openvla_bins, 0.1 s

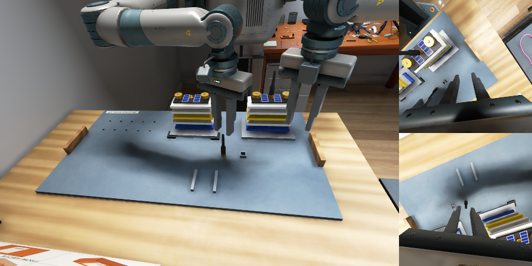R 68 -15 577, 9 76 64, -78 -34 52, 29. L 249 -29 513, 9 76 64, 76 36 -54, 37. Base. Camera 1344, -9 -76 -64

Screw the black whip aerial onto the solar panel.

128 136 134 128 129 129 58 128 128 128 128 128 128 74 128 128 128
